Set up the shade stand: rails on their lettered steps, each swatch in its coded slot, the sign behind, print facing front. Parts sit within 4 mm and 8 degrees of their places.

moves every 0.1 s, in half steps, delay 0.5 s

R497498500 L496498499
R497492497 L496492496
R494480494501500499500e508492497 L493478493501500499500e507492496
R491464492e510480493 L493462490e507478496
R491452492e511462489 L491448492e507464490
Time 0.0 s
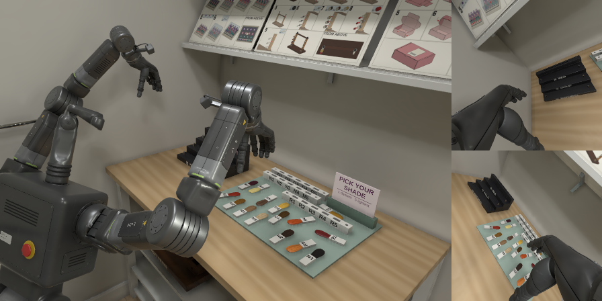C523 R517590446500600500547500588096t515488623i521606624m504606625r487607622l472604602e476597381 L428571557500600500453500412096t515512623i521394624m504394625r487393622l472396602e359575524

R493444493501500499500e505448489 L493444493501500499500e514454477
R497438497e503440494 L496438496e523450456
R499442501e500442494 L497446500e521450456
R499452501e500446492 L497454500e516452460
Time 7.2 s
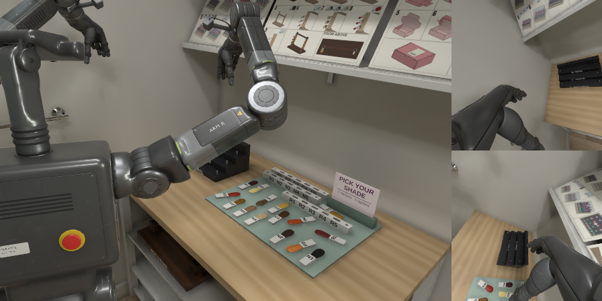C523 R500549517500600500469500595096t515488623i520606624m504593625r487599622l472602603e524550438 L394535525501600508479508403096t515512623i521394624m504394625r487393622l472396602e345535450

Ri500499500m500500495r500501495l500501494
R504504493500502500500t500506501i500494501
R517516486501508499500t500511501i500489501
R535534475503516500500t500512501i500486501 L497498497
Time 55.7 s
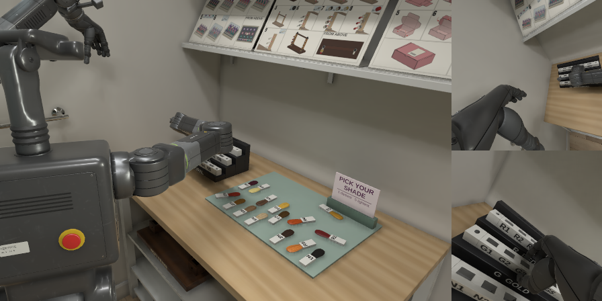C523 R485642584522596517575472560018t516524624i516569626m506545563r490543556l478542551e494591492 L393535525501600508479508403096t515512623i521394624m504394625r487393622l472396602e345535450

R494458492m500500506r500499504l501499504e501480501
R493454493t499500500i499501500m500500506l501499506
R493454493r500498503l500499504
R493456493r500498503l500499504
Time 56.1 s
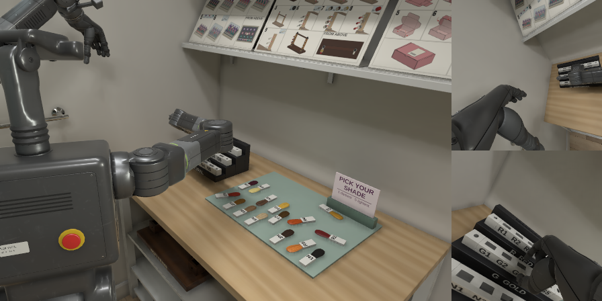C523 R484637584522596517575472560018t516523624i516569626m506545564r490542556l478541551e495590491 L393535525501600508479508403096t515512623i521394624m504394625r487393622l472396602e345535450

R494464494r500499503l500500502
R496478496
R497490497m500500501r500501501
Rr500501501
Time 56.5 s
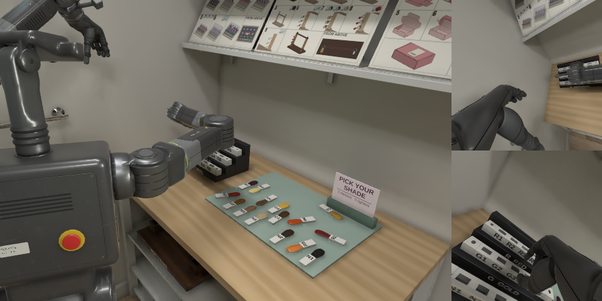C523 R483629583522596517575472560019t515523624i515570626m507544572r490541561l479540557e495587491 L393536525501600507479508403096t515512623i521394624m504394625r487393622l472396602e345536450

Rr500501501
hold
Ri500502500r500500501
Rt500492502i500510502
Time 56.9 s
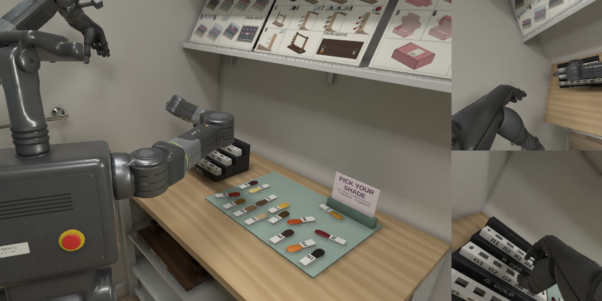C523 R482624582522596517575472560019t515523624i515570626m507544573r490539565l478539560e495584491 L393535525501600508479508403096t515512623i521394624m504394625r487393622l472396602e345535450

Rt500479502i500523501
Rt500470499i500529498
Rt501474497i501524496
hold
Ri500505499
hold
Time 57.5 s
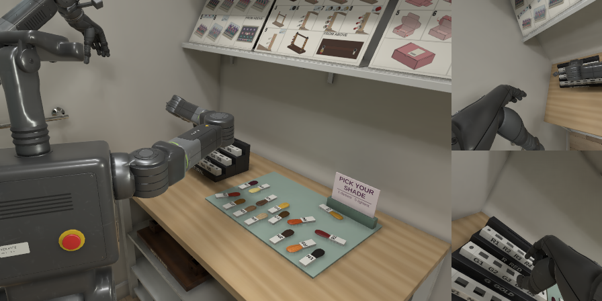C523 R482624582522596517575472560027t515518626i515577627m507544574r490540566l478539560e495584491 L393535525501600508479508403096t515512623i521394624m504394625r487393622l472396602e345535450

hold
hold
R510488490501504501500t500504501i500489502
R522484480501506501500t500510501
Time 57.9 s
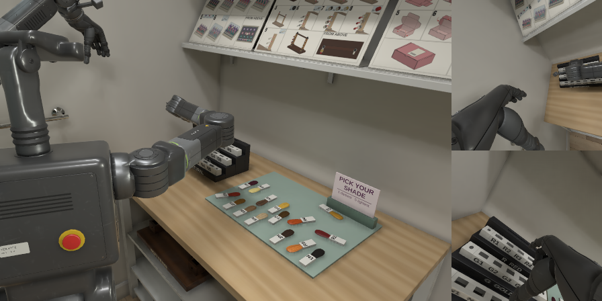C523 R482624582522596517575472560071t515489623i515606624m507544574r490540566l478539560e495584491 L393535525501600508479508403096t515512623i521394624m504394625r487393622l472396602e345535450

R548490463500512503500t499513501i500488501
R569502447500520503500t500511499i500489492
R585514427500528506500t500510493i500489489e560504452
R589518414502532507500t500511486i501489483e563506447
R588520401502536507500t500511484i501490489e564508440
R582522396502540507500t500510489i501490494e560510436
